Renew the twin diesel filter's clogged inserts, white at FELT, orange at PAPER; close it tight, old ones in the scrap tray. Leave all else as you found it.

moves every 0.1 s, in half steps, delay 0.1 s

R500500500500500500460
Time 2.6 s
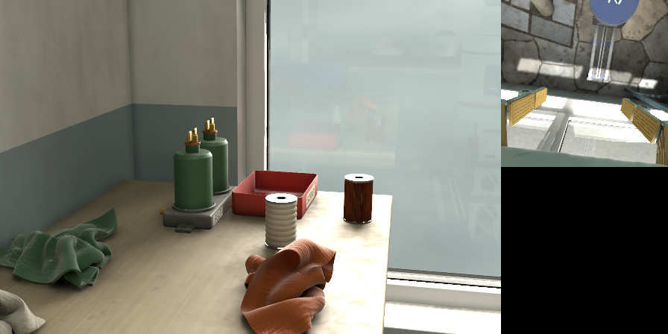C514 R712563546500600500403500523176e679387479

R483498496500500500460
R459496488500500500460
R429492482
R406490475500500500460
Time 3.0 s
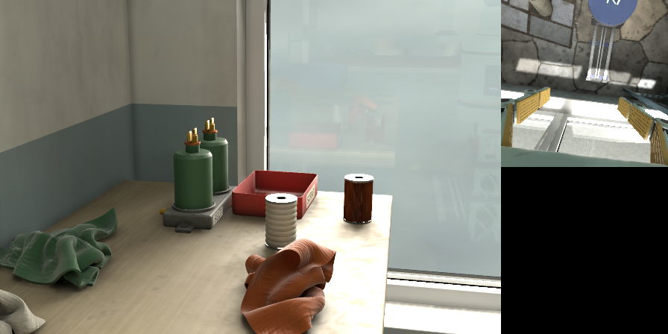C514 R707562545500600500403500523157e677385479

R392490472500500500460
R389488471498500501460
R389490471498500501460
R392490472498500504460
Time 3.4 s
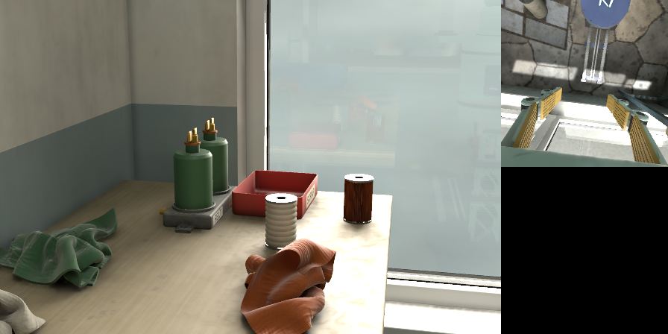C514 R685560539501600501403501523110e664378477

R389490471498500504460
R390488473498500504469
R389490471
R391488470
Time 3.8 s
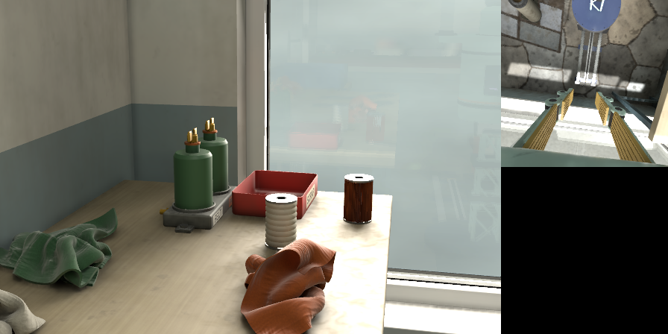C514 R662558533501600501403501523057e650372475

R391490470
R389490471
R389490471
R389490471
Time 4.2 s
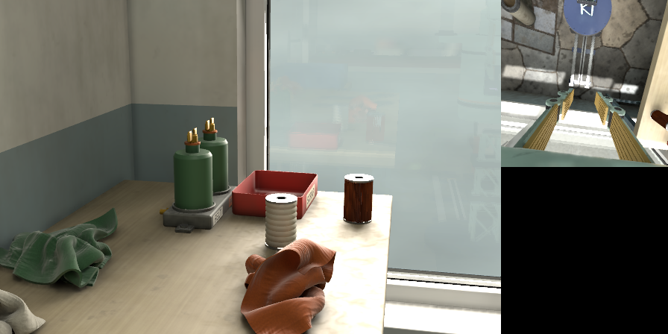C514 R639556527502600501403501523057e635367473

R390488473
R389488471
R390490473
R390490473
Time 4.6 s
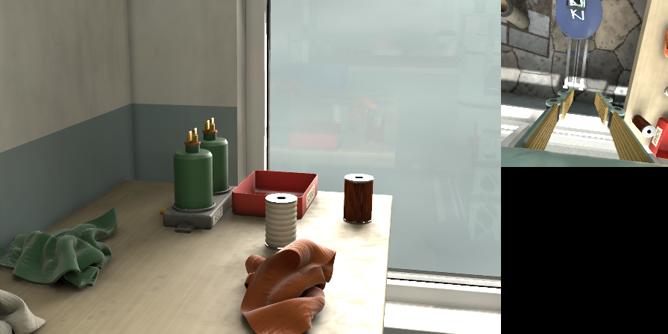C514 R617553521502600501403501523057e620364469

R390490473
R389488471
R387490473
R387490473
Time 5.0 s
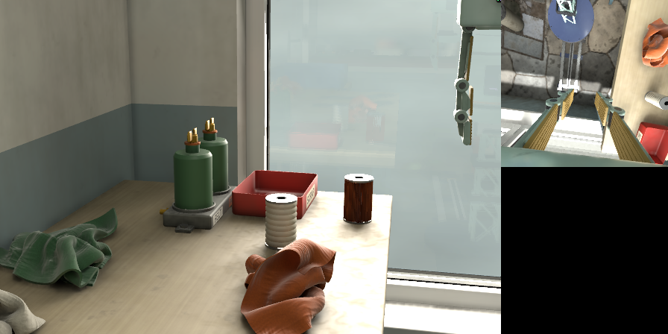C514 R594551515502600501403502523057e605361464

R390490473
R389490471
R389490471
R387490473
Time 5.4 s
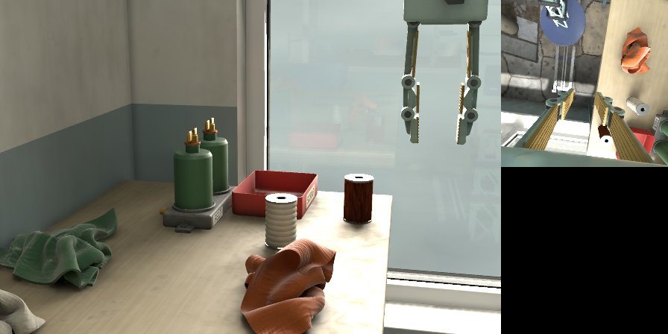C514 R571549509502600501403502523057e590360459

R388488474
R388488474
R387490473
R387490473
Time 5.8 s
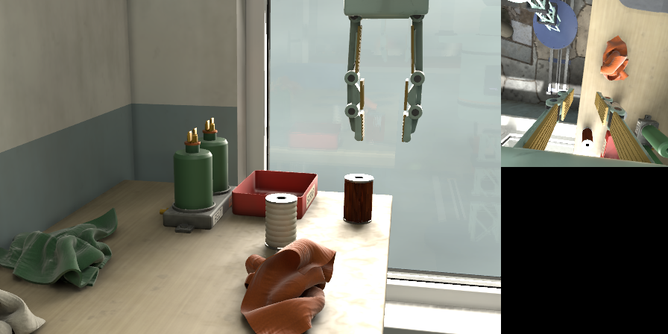C514 R548547504502600501403502523057e577360453

R387490473
R387490473
R387490473
R387490473
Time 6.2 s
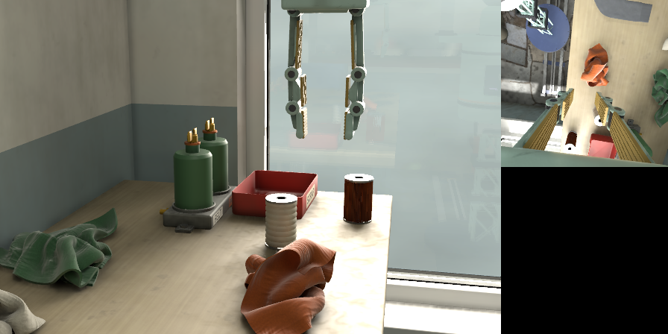C514 R525545498502600501403502523057e564361447

R388490474
R388490474
R387490473
R387490473
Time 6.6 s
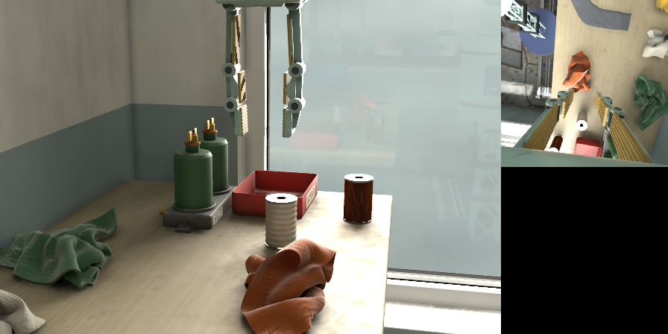C514 R503543492502600500403502523057e553364441

R387490473
R387490473
R386488474
R386490474
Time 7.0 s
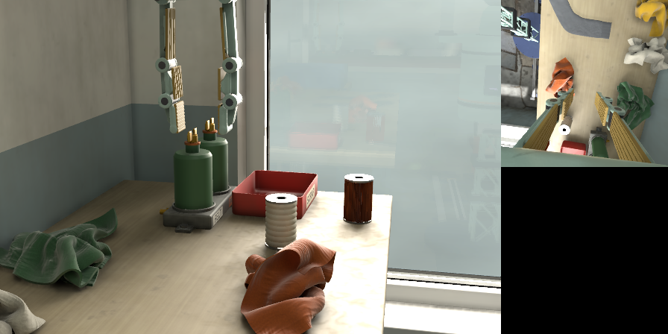C514 R480540486502600500403502523057e541368436

R391492475
R397492473
R416492480
R439494487
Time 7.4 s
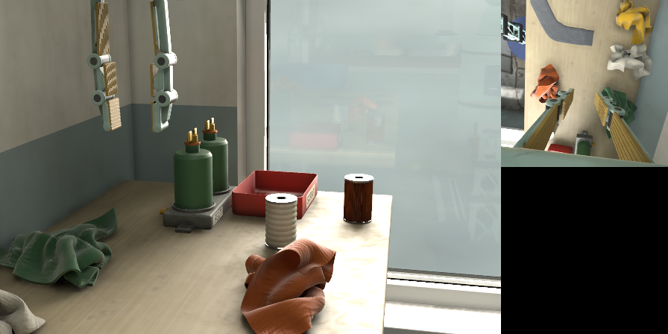C514 R458538480502600500403502523057e530373432

R468498494
R487500499
hold
hold
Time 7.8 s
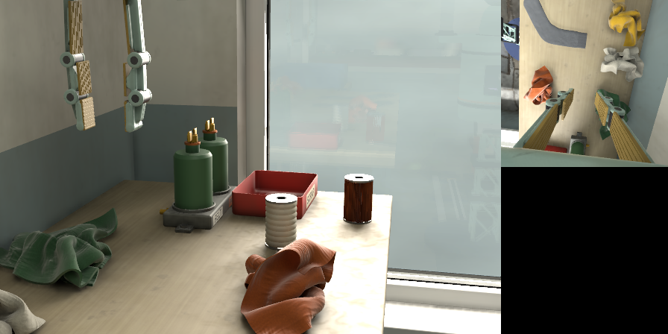C514 R452538479501600500403501523057e526376430

hold
B502500500
R500500500 B509500500
B519500500
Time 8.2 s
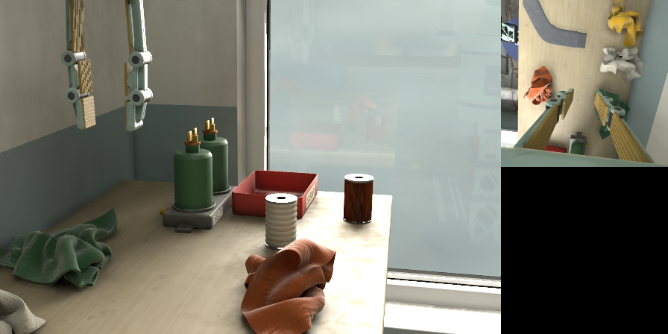C514 R452538479500600500403500523057e527375431

B529500500
B538500500
B545500500
B552500500
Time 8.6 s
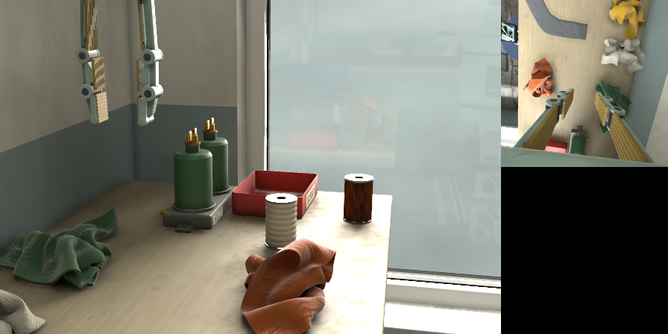C514 R455538492500600500403500523057e529375441

B558500500
B563500500
B567501500
B568501500
